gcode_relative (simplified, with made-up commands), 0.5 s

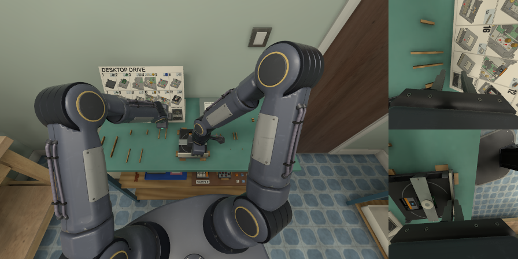R 376 -103 53, 4 20 -98, -97 24 1, 4. L 593 -12 71, 51 -14 -85, 82 -22 53, 38. Base. Head -15 54. Camera 44 -19 723, 56 -15 -81, -26 -97 0

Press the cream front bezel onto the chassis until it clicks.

T1 G91 G1 X-0.1 Y0.0 Z1.7 A0.0 B0.0 C0.0 S18.8
